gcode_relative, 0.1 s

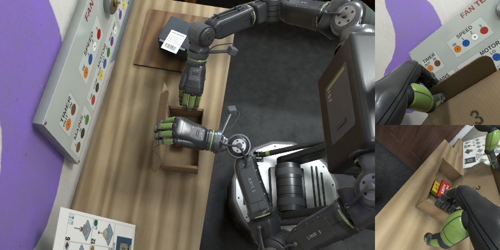R 448 -156 876, 6 1 -100, 13 99 2, 60, tips 15 10 124, 21 84 125, 4 85 125, -13 85 122, -26 84 111. L 544 12 995, 80 -16 -58, -57 8 -82, 0, tips 15 -40 123, 22 -53 125, 4 -53 124, -13 -52 122, -28 -54 110. Base. Camera 461 416 1973, 1 -39 -92, -100 -3 1

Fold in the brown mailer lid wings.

T1 G91 G1 X-0.3 Y0.0 Z0.2 A0.0 B0.0 C0.0 S61.0
T2 G91 G1 X3.3 Y-0.4 Z-8.5 A-0.2 B-3.9 C0.0 S0.0
